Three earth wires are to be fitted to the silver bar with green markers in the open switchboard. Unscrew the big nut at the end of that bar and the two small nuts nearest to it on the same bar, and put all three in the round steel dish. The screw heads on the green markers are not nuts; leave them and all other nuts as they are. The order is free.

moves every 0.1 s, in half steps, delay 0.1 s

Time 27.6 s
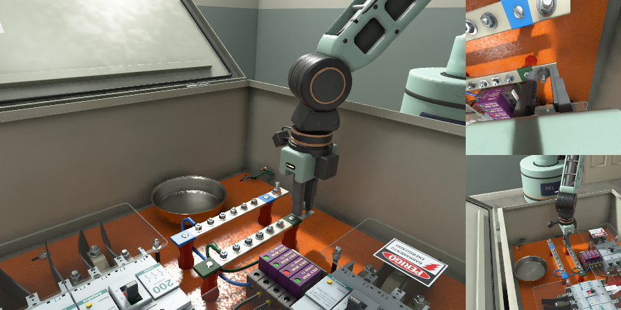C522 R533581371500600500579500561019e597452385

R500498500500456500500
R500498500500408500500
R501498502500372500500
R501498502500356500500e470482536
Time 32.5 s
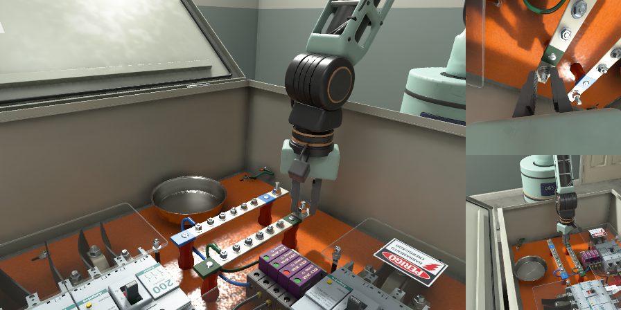C522 R534581371500600500405500532019e582447404

R500500500502652499500
R500498500500652500500
R500498500500652500500
R502498499500652500500
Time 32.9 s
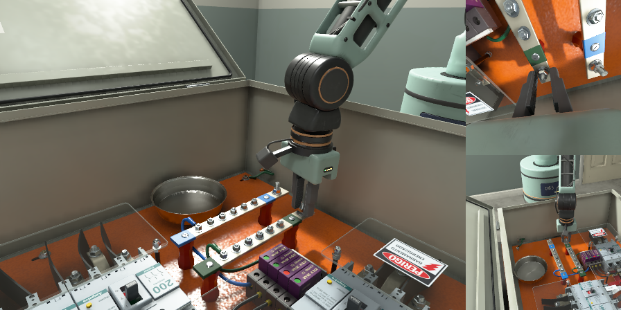C522 R533581371500600500469500595019e589448394

R502500499500650500500
R502500499500650500500
R500500500500644500500
R500498500500614500500
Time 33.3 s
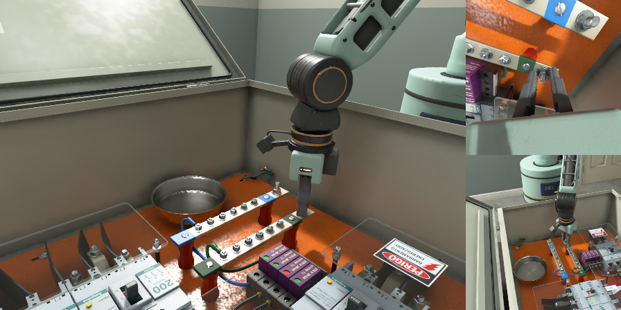C522 R533581371500600499548500588019e595451387

R500498500502576499489
R500498500
R500500500500506500500
R502500499500456500500
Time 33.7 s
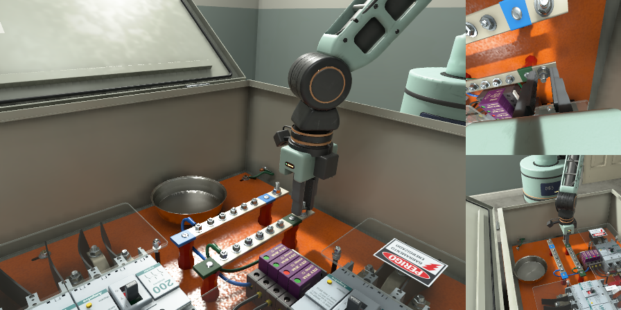C522 R533581371500600500580500560014e597453384

R500498500498408501500
R501498502500372500500
R501498502500354500495
R501498502500348500504
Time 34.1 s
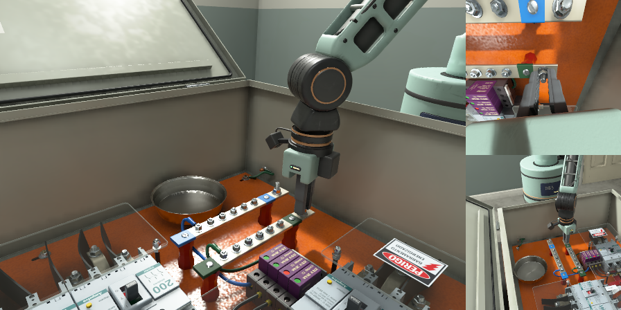C522 R533581371500600500546500589012e593450389

R501498502500346500500
R500498500500346500500
R500498500500348500500
R501498502500348500500e467490544
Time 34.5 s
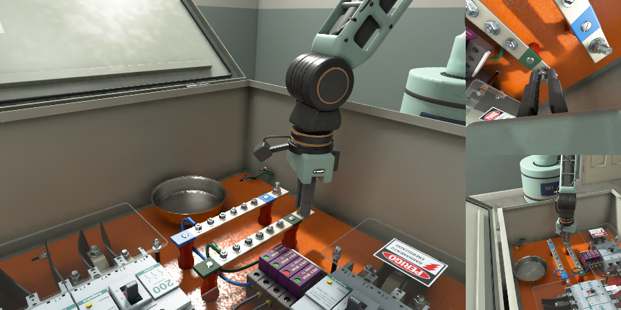C522 R533581371500600500466500594012e587448396

R501498502498350501500
R501498502498350501500
R501498502500348500500
R501498502500348500500
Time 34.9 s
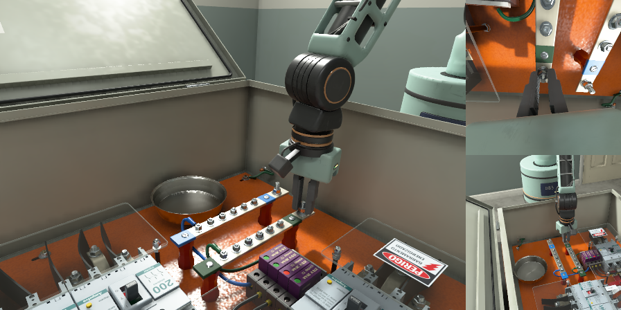C522 R533581371500600500408500539012e582447404

R501498502500348500500
R501498502500348500500
R501498502500350500500
R501498502500350500500
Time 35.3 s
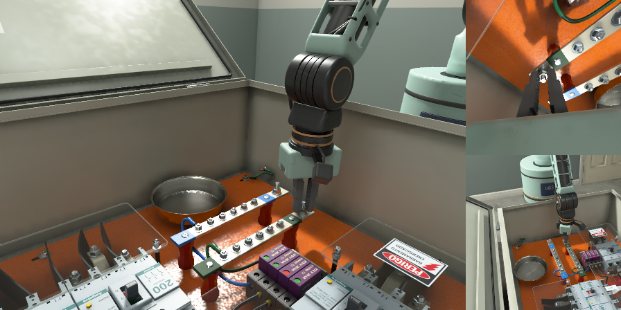C522 R533581371500600500409500459012e577447411

R501498502500350500500
R501498502500348500500e470514547
R501498502500354500500
R498498501500386500500
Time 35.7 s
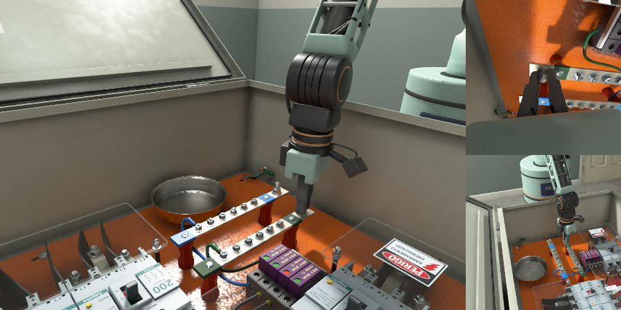C522 R533581371500600500467500405012e572449419

R500498500500424500510
R502498499499462498507
R500498500
hold
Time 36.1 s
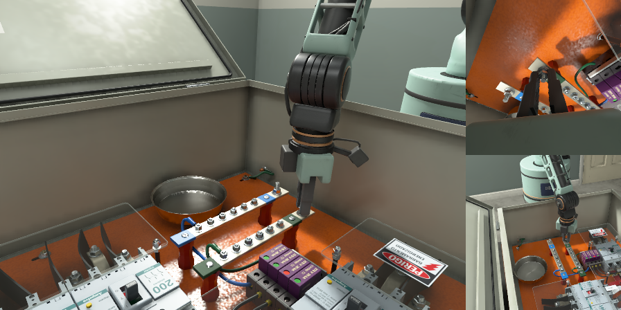C522 R533581371500600500509500400012e570450422

hold
hold
hold
hold
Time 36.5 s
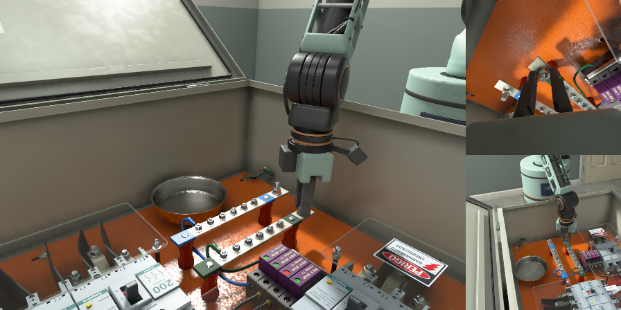C522 R533581371500600500510500401019e570451423

hold
hold
R504498501
hold
R504498499
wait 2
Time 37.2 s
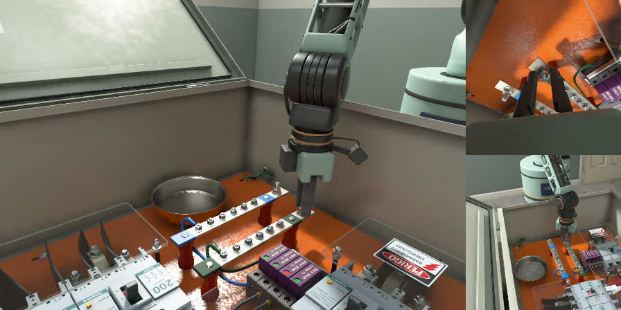C522 R534581371500600500510500401019e570450422

hold
hold
R503498501501544502500
R501500502500590500500
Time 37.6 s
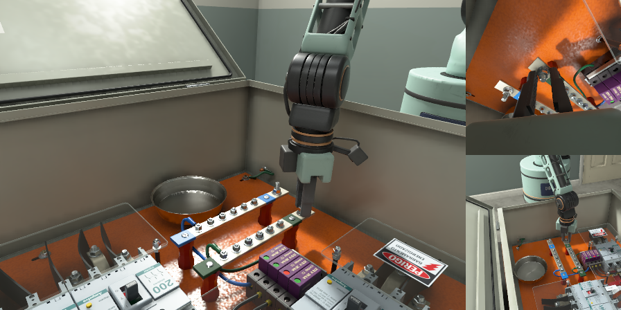C522 R534581371500600500510500400019e570450422

R502500499500630500500
R501498497500646500500
R501498497500650500500
R501498497500652500500
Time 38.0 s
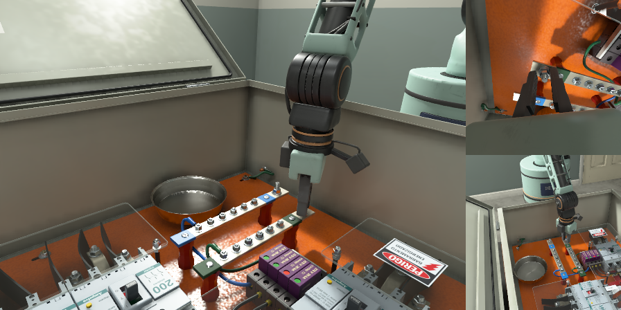C522 R534581371500600500447500415019e574448415

R500498500502652499500
R499498503502652499500
R498498501500652500500
R499498503501652502500e538498446
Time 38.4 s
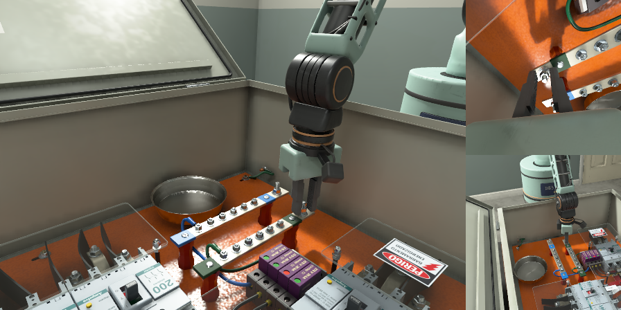C522 R534581371501600500402501481019e579447408

R499498503501652502500
R500498500500652500500
R500498500500652500500
R500500500500652500500
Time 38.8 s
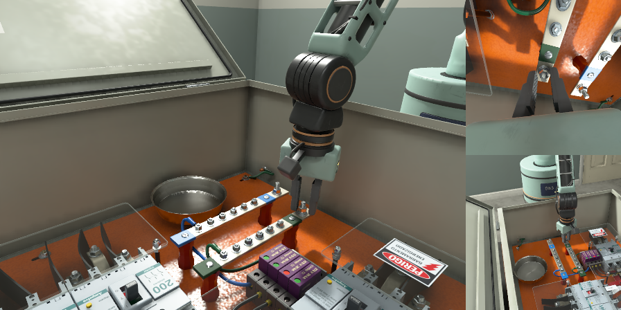C522 R534581371500600500420500559019e585447400

R500500500500652500500
R502500499500652500500
R500498500500652500500
R503498501500652500500
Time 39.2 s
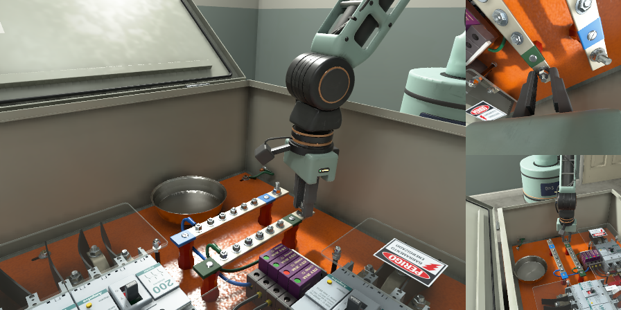C522 R534581371500600500489500599019e591448393

R500500500500652500500
R498500501500646500500e540524452
R498498501500614500500
R498498501500574500489
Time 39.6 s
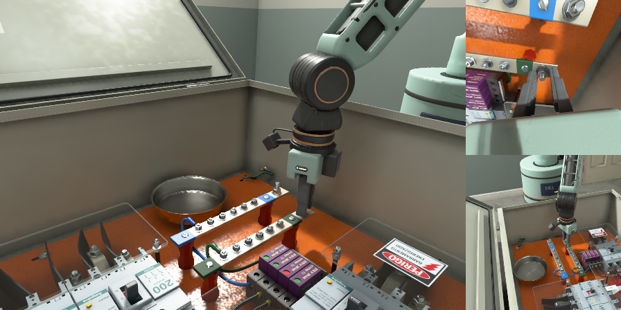C522 R534581371500600500564500576019e597452385

hold
R500498500500504500500
R504500499500456500500
R504500499500410500500
